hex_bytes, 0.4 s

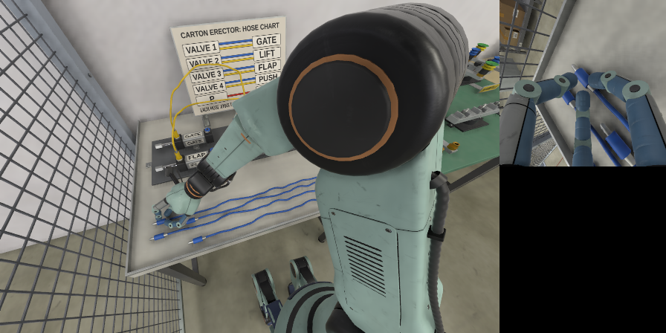R -253 525 207, -69 68 -22, 65 73 21, 15, tips 0 -16 147, 14 8 147, -13 8 146. Base. Head -17 53. Camera 553, 0 80 60, 100 0 0

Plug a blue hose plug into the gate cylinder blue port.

7FD86185C7FF7E87EDE45800800800800800800800800800800800800800800
